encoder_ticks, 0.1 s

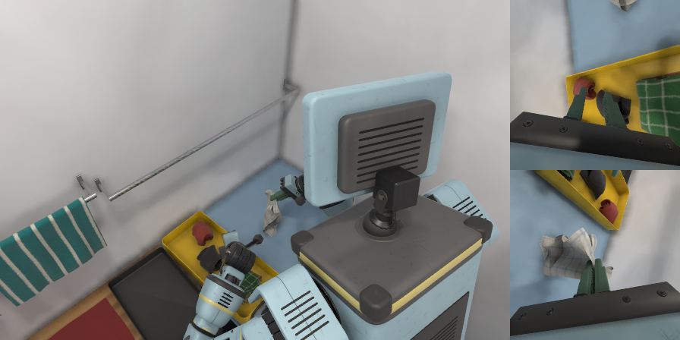R joints 44 2 -20 118 30 -93 70, 501 -31 185, 46 57 -68, 35 59 73, 3. L joints 36 44 -38 136 15 -78 -44, 451 193 127, 71 -16 -68, -67 14 -73, 30. Torso joints 456. Base. Camera -122 456 1099, 60 -39 -70, -52 -85 2
2544,2071,1815,3387,2393,990,2840,3,2460,2551,1614,3599,2215,1166,1542,30,456,0,0,2048

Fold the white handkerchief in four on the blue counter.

2553,2062,1806,3359,2374,998,2846,3,2460,2551,1613,3599,2215,1165,1542,30,456,0,0,2048
